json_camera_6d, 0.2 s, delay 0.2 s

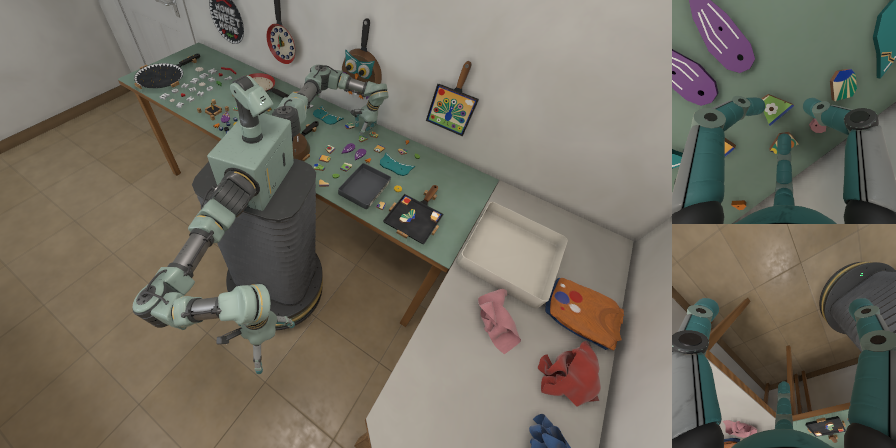R -198 314 906, -5 59 80, 2 -80 60, 142, tips 0 -82 147, 71 41 147, -71 41 147. L 135 -491 1698, -26 44 86, -70 -70 15, 49, tips 0 32 147, 28 -16 146, -28 -16 146. Base. Camera 1128, 5 -60 -80
{"right": {"position": [-0.198, 0.314, 0.906], "rotation": [-0.999, -0.049, -0.025, 0.024, -0.802, 0.596], "gripper": 0.142, "thumb": [0.000, -0.082, 0.147], "index": [0.071, 0.041, 0.147], "middle": [-0.071, 0.041, 0.147]}, "left": {"position": [0.135, -0.491, 1.698], "rotation": [-0.663, 0.566, -0.490, -0.703, -0.696, 0.148], "gripper": 0.049, "thumb": [0.000, 0.032, 0.147], "index": [0.028, -0.016, 0.146], "middle": [-0.028, -0.016, 0.146]}, "base": [0.000, 0.000, 0.000]}

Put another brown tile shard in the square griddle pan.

{"right": {"position": [-0.198, 0.314, 0.906], "rotation": [-0.999, -0.049, -0.025, 0.024, -0.803, 0.595], "gripper": 0.142, "thumb": [0.000, -0.082, 0.147], "index": [0.071, 0.041, 0.147], "middle": [-0.071, 0.041, 0.147]}, "left": {"position": [0.131, -0.490, 1.712], "rotation": [-0.612, 0.615, -0.497, -0.744, -0.662, 0.096], "gripper": 0.049, "thumb": [0.000, 0.032, 0.147], "index": [0.029, -0.016, 0.146], "middle": [-0.028, -0.016, 0.146]}, "base": [0.000, 0.000, 0.000]}
